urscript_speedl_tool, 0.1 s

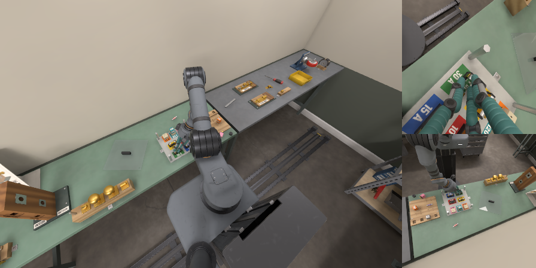R -166 846 456, -46 84 -30, -69 -55 -46, 17. Base. Camera 885, 0 82 57, 100 0 0

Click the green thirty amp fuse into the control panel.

speedl(in_tool([0.000, -0.013, 0.018, 0.00, 0.00, 0.00]), a=5)
rq_move(255)
set_base([0.000, 0.000, 0.00])
